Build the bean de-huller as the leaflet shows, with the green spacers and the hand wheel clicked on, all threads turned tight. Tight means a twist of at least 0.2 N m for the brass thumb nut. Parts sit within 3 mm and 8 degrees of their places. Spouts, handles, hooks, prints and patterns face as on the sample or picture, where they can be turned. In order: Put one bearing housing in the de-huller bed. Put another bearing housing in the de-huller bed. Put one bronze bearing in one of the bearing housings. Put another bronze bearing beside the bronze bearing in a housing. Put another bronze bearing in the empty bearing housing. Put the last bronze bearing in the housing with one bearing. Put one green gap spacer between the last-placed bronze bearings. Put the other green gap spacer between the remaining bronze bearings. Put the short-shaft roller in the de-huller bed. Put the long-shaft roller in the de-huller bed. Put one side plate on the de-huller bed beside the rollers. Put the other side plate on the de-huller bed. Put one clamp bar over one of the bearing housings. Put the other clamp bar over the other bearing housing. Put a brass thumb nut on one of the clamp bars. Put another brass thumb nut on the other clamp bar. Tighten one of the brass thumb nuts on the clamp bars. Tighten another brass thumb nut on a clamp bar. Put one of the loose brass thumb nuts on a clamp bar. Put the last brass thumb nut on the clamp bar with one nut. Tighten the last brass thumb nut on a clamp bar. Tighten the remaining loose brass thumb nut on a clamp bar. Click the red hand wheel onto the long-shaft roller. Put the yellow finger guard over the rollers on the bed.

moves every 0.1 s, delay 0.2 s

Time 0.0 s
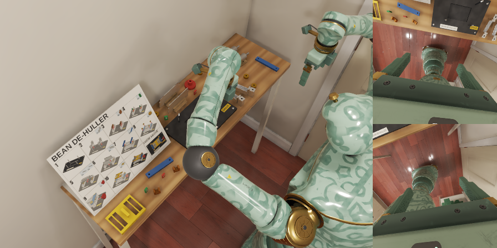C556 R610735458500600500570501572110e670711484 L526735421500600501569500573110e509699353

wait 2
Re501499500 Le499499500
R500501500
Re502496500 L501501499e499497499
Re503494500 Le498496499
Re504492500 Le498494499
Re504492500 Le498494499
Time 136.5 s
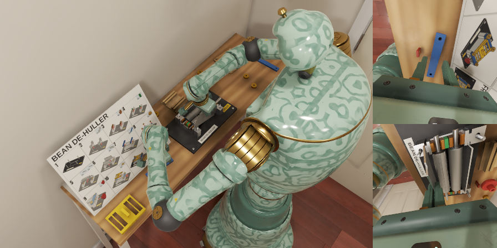C556 R521799463524595520425505566002e563746499 L473815409500600500436500577036e487756338

R501491500513499493500e477472481
R502494501512499494500
R502495502510499496500
R503498503506500497500
R504500503
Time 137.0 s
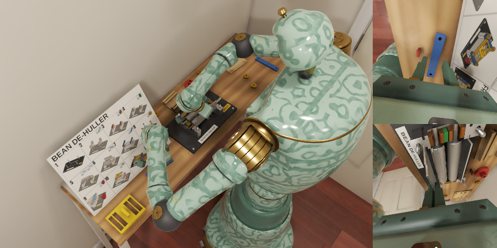C556 R521795464535584541424499566002e551732490 L473815409500600500436500577036e487756338

hold
R501500501
hold
hold
R501501501499500501500
R501503501498500502500
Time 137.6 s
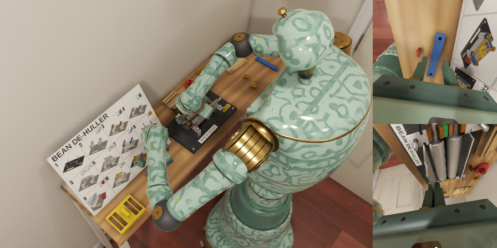C556 R522795465537582544425499566002e550730489 L473815409500600500436500577036e487756338

R500503501
R500503500
R500503500
R501502500
R501501501
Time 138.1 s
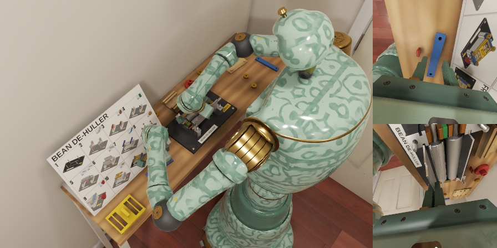C556 R522796465535583542425499566002e551732490 L473815409500600500436500577036e487756338

hold
R500501500501500499500
R500501499502500499500
hold
hold
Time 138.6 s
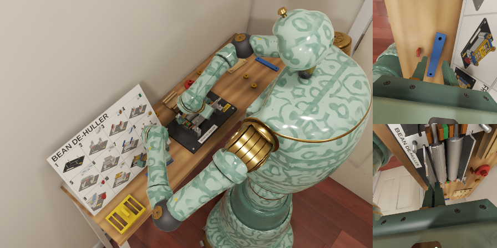C556 R522797465536583543425499566002e551733490 L473815409500600500436500577036e487756338

hold
hold
R500503500500500499500
R500506499
R501509499
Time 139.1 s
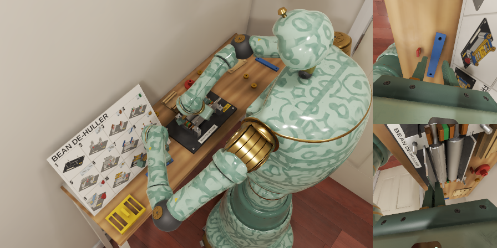C556 R522797465536582544425498566002e551732489 L473815409500600500436500577036e487756338

R501511499
R501511500
R501509500
R501507499
R501505499
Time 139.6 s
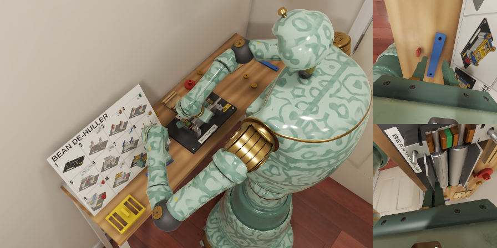C556 R522803465537582544425499566002e552736487 L473815409500600500436500577036e487756338

hold
hold
hold
R501500499500499500510
hold
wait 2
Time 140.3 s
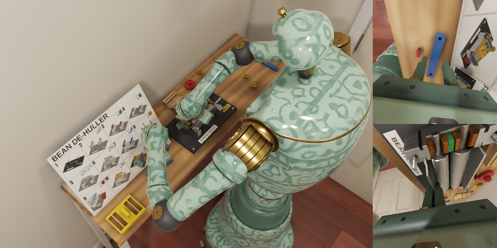C556 R522804465536582544425498566002e552738486 L473815409500600500436500577036e487756338

hold
hold
hold
R500499501
hold
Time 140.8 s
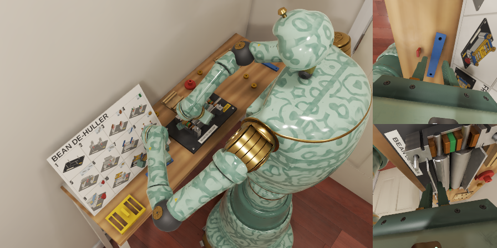C556 R522805465536582544424498565012e552738486 L473815409500600500436500577036e487756338

hold
hold
R500488499500502501500 L500509500
R502476502500505503524 L500516501
R515476518501509507500e509480535 L501514501
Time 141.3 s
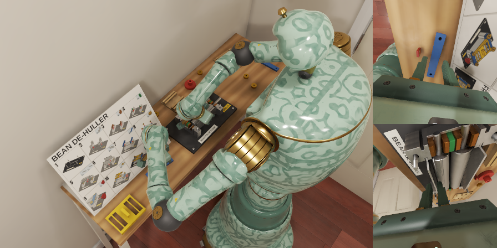C556 R522804465536582544424498565012e552738487 L473815409500600501436500577036e487756338

R530484536501513510500e525486555 L500507500
R539492547500516512500e538491562
R542497550500518512500e548494560 L501499500500500500481
R542499549500520512500e557498554 L501499500
R542500549500521512500e565500549
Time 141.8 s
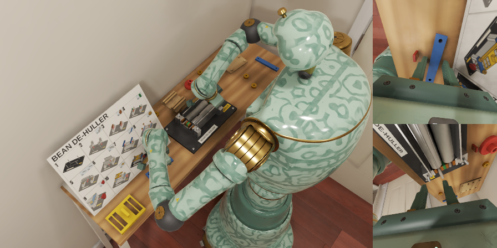C556 R535795480530588538441486580036e561730507 L473820409500600500436500577035e488758338

R542501549499521512500e571500541
R542500550499522512500e579500534
R542499550499522511500
R543500549498522511500
R542500549498522510500
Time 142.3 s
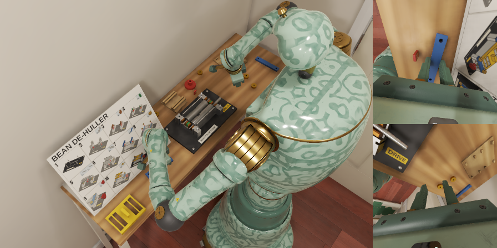C556 R557795506521594526480478596036e597729532 L473820409500600501436500577021e489758338

R542500549498523509500
R542500549497523509500
R542501549496522509500
R542504548496521508500
R540510546496520507500
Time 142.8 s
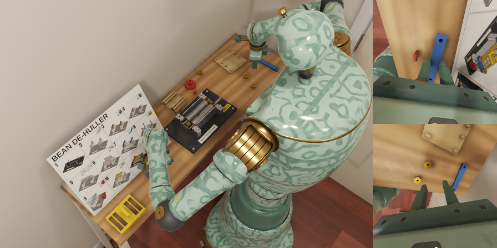C556 R580795531511598514525484596036e639723534 L473820409500600501436500577021e489758338

R534526538496519506500
R525540528495518505500
R514541516496514504500
R506534505498510503500
R501519499499505501500
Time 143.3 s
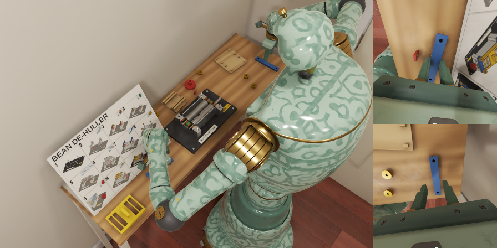C556 R598808551502600503558497582036e656718528 L473820409500600501436500577021e489758338

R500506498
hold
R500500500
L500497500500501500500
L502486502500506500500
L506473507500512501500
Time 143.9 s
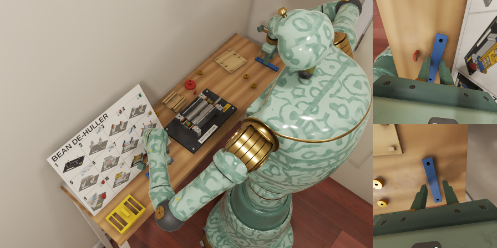C556 R598814552501600501563499578036e654721529 L473820409500600501436500577021e489758338

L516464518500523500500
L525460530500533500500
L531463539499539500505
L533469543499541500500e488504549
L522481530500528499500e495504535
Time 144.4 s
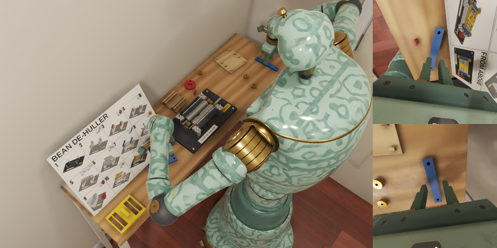C556 R598814552501600501563499578036e654721529 L479806417499600501464499593017e483755344

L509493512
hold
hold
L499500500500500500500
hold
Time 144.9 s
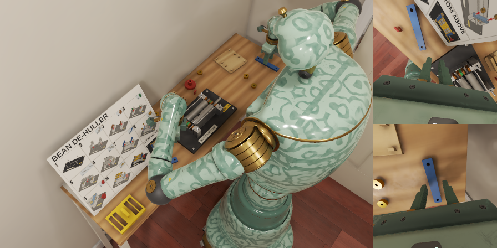C556 R598814552501600501563499578036e654721529 L488797429500600500503500600017e480756358

hold
L499501498500499500519
L494509491500494500500
L488518483500488500500
L481528474500481500500
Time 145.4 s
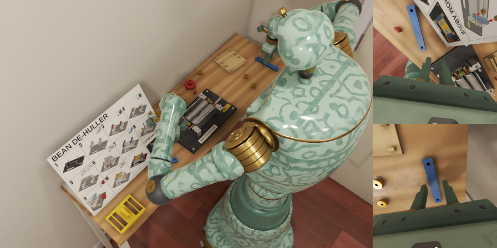C556 R598814552501600501563499578036e654721529 L488798429500600500503500600034e480756358

L477533469500476500500
L479530472500478500500e514504472
L484522479500484500500
L492512488500492501500
hold
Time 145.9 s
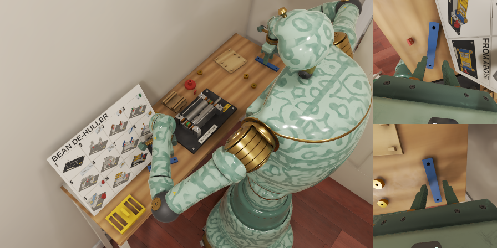C556 R598814552501600501563499578036e654721529 L478812416501600500469500595036e486758344

hold
hold
L499508500
L499515500
L500513500
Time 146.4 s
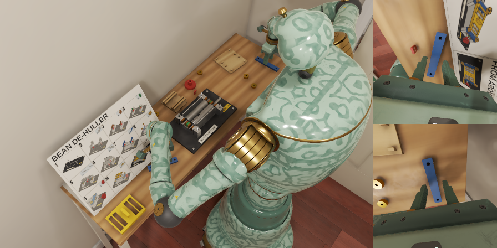C556 R598814552501600501563499578036e654721529 L476815413500600500463500593036e488758341

L501507501501500499500
hold
hold
hold
L500500499500500501481
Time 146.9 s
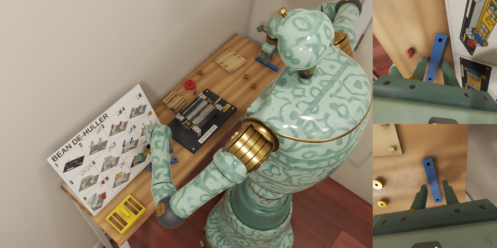C556 R598814552501600501563499578036e654721529 L476820413501600501463500593036e489760342

hold
hold
L500499500
hold
L500499500500500500495
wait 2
L500485500500505500500
L501469502500510500500
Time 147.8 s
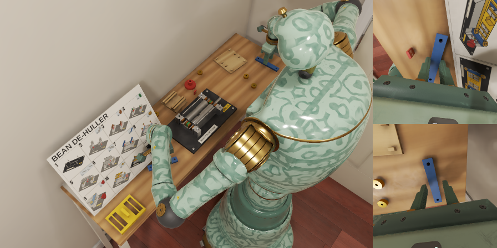C556 R598814552501600501563499578036e654721529 L476820413500600501463499593021e489760342

L505454508500518499500
L510447516499525499500
L518453530499530500500e481491533
L525467543500532500500e486501548
L530483551500533500500e494507557
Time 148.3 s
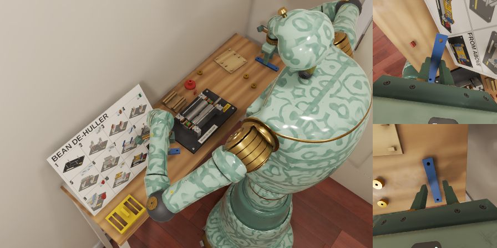C556 R598814552501600501563499578036e654721529 L479800418500600501492499600021e482754344

L532494555500533499500e502510561
L533500555501531499500e510512561
L532504552501528500500e516513556
L524510540501522500500
L515514525501514500500
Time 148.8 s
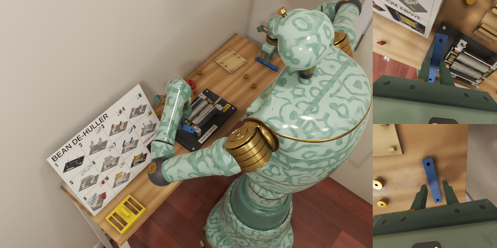C556 R598815552501600501563499578036e654721529 L495794446501600500549500587021e481757374

L507511511501506500500
hold
hold
hold
L501503498
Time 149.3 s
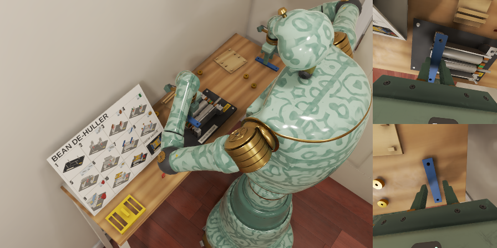C556 R598814552501600501563499578036e654721529 L501799455501600500564499577021e488762386

L502506498
L502506498
L501505499
L500506499
L500508500
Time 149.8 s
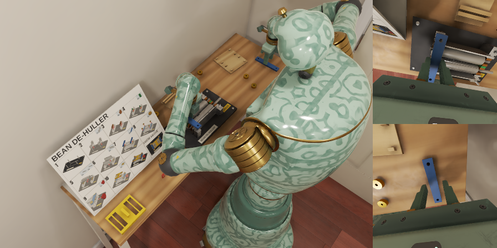C556 R598814552501600501563499578036e654721529 L501801455501600500564499577021e489763385

L500509500
L500508500e508507498
L500506499
L500504500
hold
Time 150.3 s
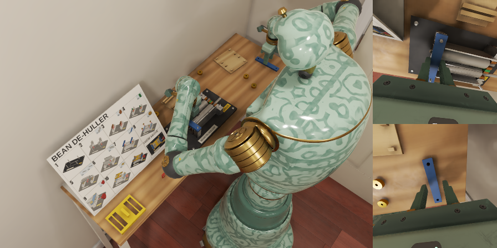C556 R598814552501600501563499578036e654721529 L501805455501600500564499577021e491766384

hold
hold
R500502498 L500500499500500500510
R500505496500501501500 L500499499500500500506
R500508496 L500490499
R500509498 L499481497500501500513
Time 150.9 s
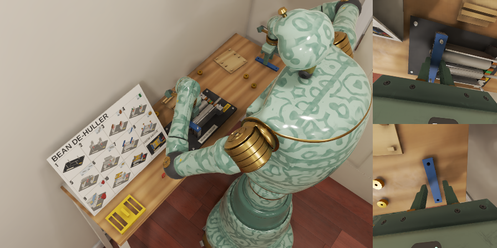C556 R598815552500600501563499578036e654721529 L501806455501600500564499577031e492767384

R500507499 L492475487500502500500
R500504500 L483473476500503500500
L475479464500505500500e480486467
R500500499500500500481 L470486457500506500500e486490457
L468491453499506500500e490491452
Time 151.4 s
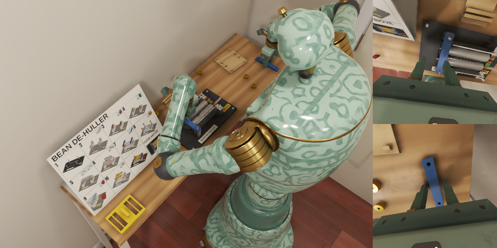C556 R598819551500600501563499577036e653723529 L496795448501600501567499575040e485760380

L468493452499506500500e494491451
L468495454499506500500e498491452
R500499500500500500495 L469495456500505501500e501489456
L475495464500504501500e502490464
L483496474e502493477
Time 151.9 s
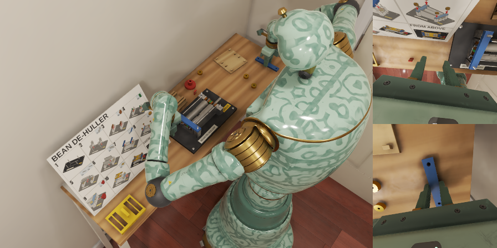C556 R598819551500600501564499577021e653723529 L479791424500600501574499567040e480756356

R501500500 L491498487499501500500
hold
hold
hold
hold
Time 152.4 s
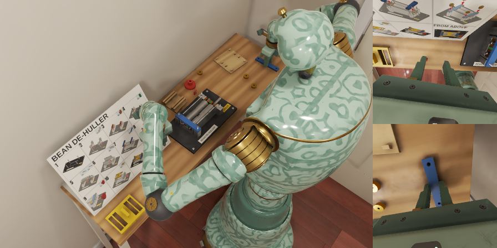C556 R598819551500600501564499577021e653723529 L473790415500600500576500565040e481753344

hold
hold
L501500500
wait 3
R496487497
R491475492
R478471480
R466475468
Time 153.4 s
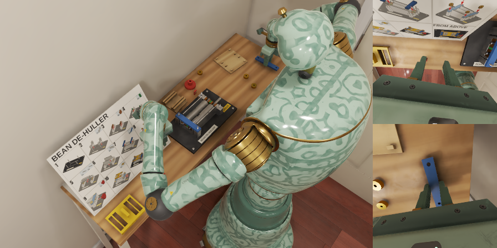C556 R597815550500600501563499577021e653723529 L473790415500600500576500565040e481753345

R458481461
R455487459500501500500
R455489459
R454489458
R455489457e455511507
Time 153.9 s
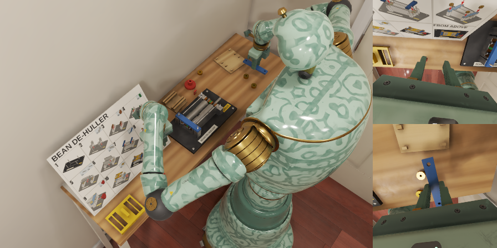C556 R577805532500600501564499577021e646724531 L473790415500600500576500565040e481753345

R455489457
R456489458500501500500
R456489458
R455489458499501501500
R456489458
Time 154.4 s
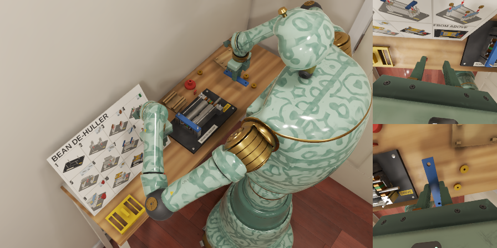C556 R553800510501600502565498576021e621731534 L473790415500600500576500565040e481752345

R457491458
R459493460
R468501469
R480508480
R491508491
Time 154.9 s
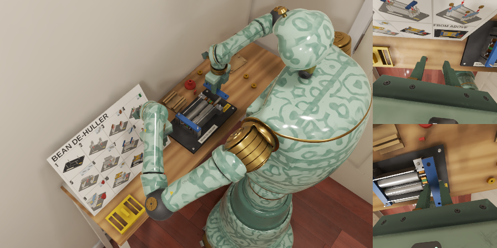C556 R530795489501600501565499576021e591733528 L473790415500600500576500565040e481752345

hold
hold
hold
hold
hold
hold
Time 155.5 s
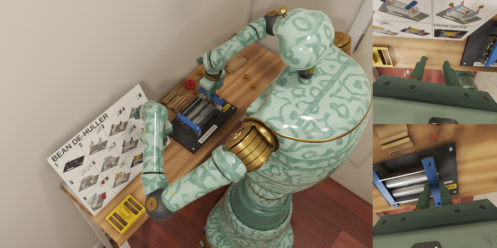C556 R526798485500600501565499576021e585735524 L473790415500600500576500565040e481752345

hold
R501500500
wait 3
R501503499
R501506498500501500500
R501506498
R501505499
R501507499
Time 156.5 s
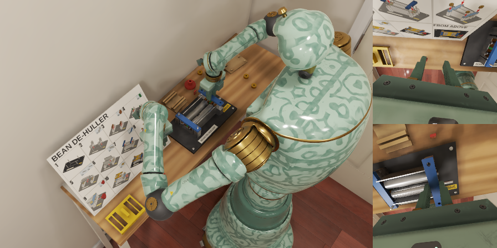C556 R526800485500600501566499575021e585736524 L473790415500600500576500565040e481752345

R501508500
R500508500
R500508500
R501507500
R501505500
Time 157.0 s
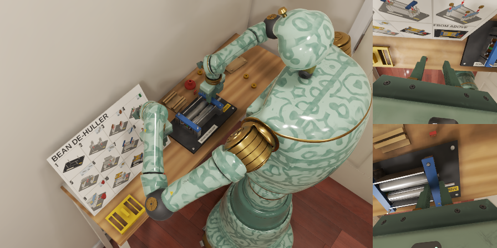C556 R526804485500600501565499576021e585738523 L473790415500600500576500565040e481752345

hold
hold
hold
R500501500500500500510 L506493508
R500499500500500500506 L513486519500499500493
R501490500500499500500 L522487533500498500500
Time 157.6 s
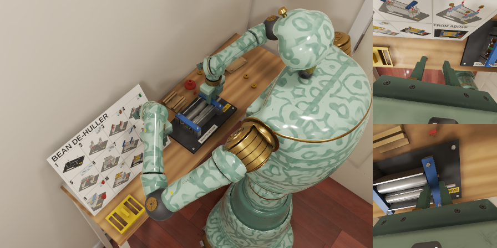C556 R526806485500600501565499576021e585739523 L473790415500600500576500565040e481752345

R504480503500495500512 L529493543500498500500e490501546
R517480511500484500500 L533497549500498500500e495505554
R532487520500473500500 L534498551500497500500e497499555
R542498526500466500500 L534498552500497500500e499494556
R545509527500462500500 L532499552501497500500e506496555
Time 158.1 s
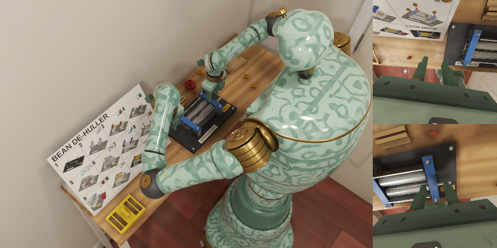C556 R529800487501600501557499582039e588736526 L485786433500600500574500567033e476751364

R544515526500460500500 L525500554501497499500e513500554
R543515526500460500500 L514500555501497499500e518500552
R543515526500460499500 L491500548501497500500e517499540
R543515527501460499500 L467499538501497500500e513499527
R544516527501460500500 L449501522501497500500
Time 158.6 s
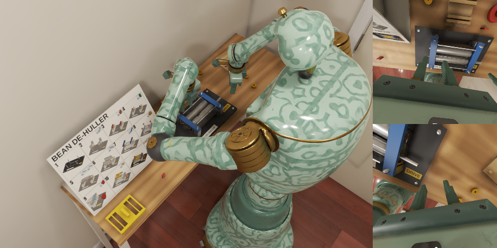C556 R552804500500600500491500600039e615736532 L499785462500600499570500571033e480749394

R544515526500462500500 L442506508
R537512522500470499500 L446519502502498500500
R527509516500479499500 L454535500501497500500
R514505509500489500500 L466549500501497501500e514516503
R505501503 L479554499501498501500
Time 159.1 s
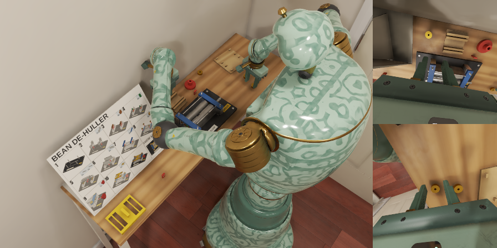C556 R575812514500600501431500572039e639732531 L476788473501600500567500574033e484748403

R501500500 L489547498501498501500
L495535498
L498520498
L499507498
L499501498
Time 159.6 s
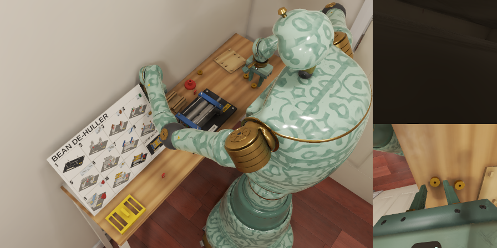C556 R579813516500600500424500565039e643730531 L466812473501600500564500577033e490754405

hold
hold
hold
R500508499 L501505500500500500506
R499516499 L501510500
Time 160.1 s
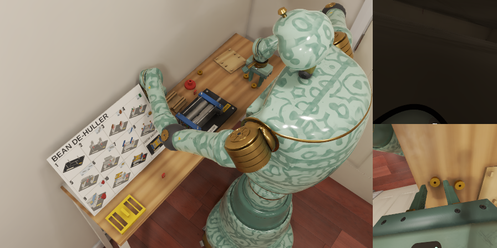C556 R579813516500600501424500565039e643730531 L466814473500600500564499577033e490754405

R500513499 L501511500
R500506499 L500509500
L500506500
L500504500
hold
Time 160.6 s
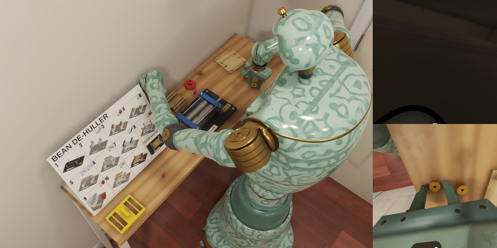C556 R578818516500600500424500565039e641733530 L466818473501600500564499577039e492755406

hold
R500500500500500500480
hold
hold
hold
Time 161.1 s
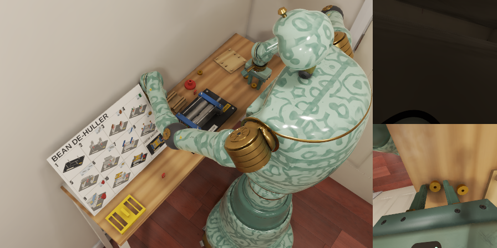C556 R578818516500600501424500565039e641733530 L466819473500600500564499577039e492755406

L500500499500500500480
R500499500501500500495
hold
R500500499500500500500
hold
